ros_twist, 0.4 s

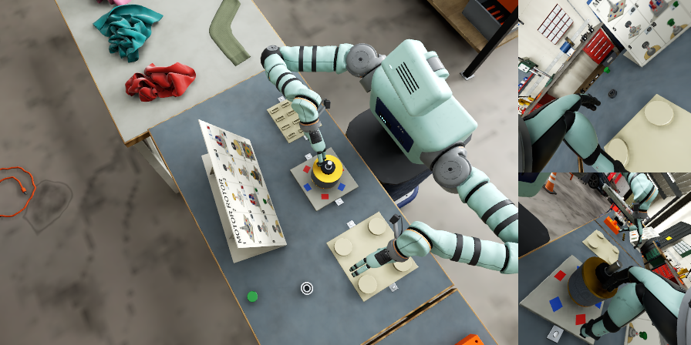R 385 -65 126, 0 0 -100, 18 98 0, 65, tips 13 -1 105, 16 75 105, 3 79 105. L 443 319 125, 0 0 -100, -100 0 0, 81, tips 13 23 96, 18 -101 97, 3 -102 98. Base. Camera 757 284 1279, -14 -31 -94, -87 50 -4

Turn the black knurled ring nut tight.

right_twist: {linear: {x: -0.097, y: 0.044, z: 0.001}, angular: {x: 0.00, y: 0.00, z: 0.00}}
right_gripper: {position: 0.066}
right_thumb: {thumb_x: 0.000, thumb_y: 0.000, thumb_z: 0.000}
right_index: {index_x: 0.003, index_y: 0.010, index_z: 0.000}
right_middle: {middle_x: 0.000, middle_y: 0.000, middle_z: 0.000}
left_twist: {linear: {x: -0.001, y: -0.001, z: 0.001}, angular: {x: 0.00, y: 0.00, z: 0.00}}
left_gripper: {position: 0.081}
left_thumb: {thumb_x: 0.000, thumb_y: 0.000, thumb_z: 0.000}
left_index: {index_x: 0.000, index_y: 0.000, index_z: 0.000}
left_middle: {middle_x: 0.000, middle_y: 0.000, middle_z: 0.000}
cmd_vel: {linear: {x: 0.000, y: 0.000}, angular: {z: 0.000}}
